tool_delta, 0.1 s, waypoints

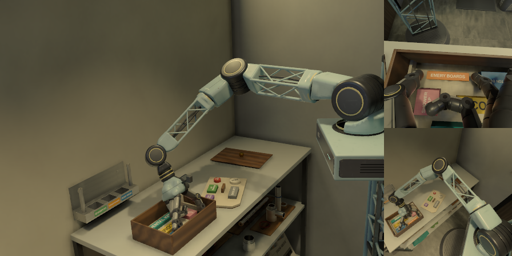R -50 800 1342, 47 82 -33, -58 0 -82, 114, tips 0 -70 176, 30 128 153, 0 67 178, -30 -25 119. Camera 838, -2 31 95, 100 6 0

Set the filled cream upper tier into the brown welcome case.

R505500493499500500499t500502500i500498502m500500500r500500501
